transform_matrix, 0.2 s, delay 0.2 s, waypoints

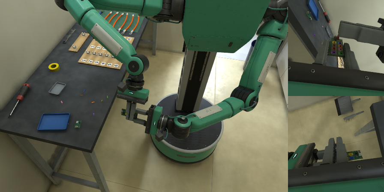R 528 -349 991, 50 -10 -86, -22 -98 -1, 4. L 495 -349 962, -21 -98 -1, -49 10 87, 29. Camera 1005 -245 1679, -65 -7 -76, -10 99 0
right matrix: 0.841 -0.219 0.496 0.528 -0.192 -0.976 -0.104 -0.349 0.506 -0.008 -0.862 0.991; gripper: 0.004
left matrix: 0.847 -0.487 -0.211 0.495 -0.187 0.098 -0.977 -0.349 0.497 0.868 -0.008 0.962; gripper: 0.029

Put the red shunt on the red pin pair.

right matrix: 0.840 -0.220 0.496 0.525 -0.193 -0.976 -0.106 -0.351 0.507 -0.007 -0.862 0.986; gripper: 0.007
left matrix: 0.847 -0.488 -0.212 0.495 -0.188 0.098 -0.977 -0.348 0.498 0.867 -0.009 0.962; gripper: 0.000
